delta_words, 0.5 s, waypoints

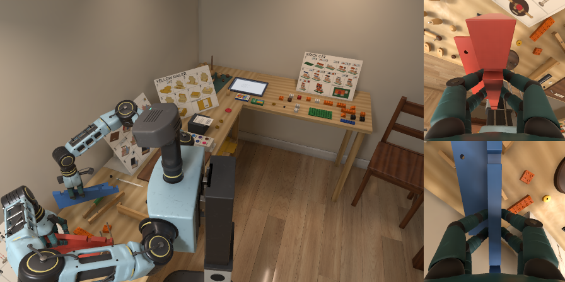R -576 1040 887, -1 100 0, 40 0 -92, 11, tips 19 -13 130, 19 14 131, -19 14 131, -19 -13 130. L -504 927 588, 26 97 2, -9 0 100, 11, tips 19 13 130, 19 -14 131, -19 -14 131, -19 13 131. Base. Camera 1212, 1 64 77, 100 -1 0

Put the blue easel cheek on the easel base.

R right 11 up 32 near 19 cw 13 close 11t500528484i500459469m500459469r500540470 L left 5 up 37 away 14 ccw 4 close 11t500475486i500542467m500542467r500459469
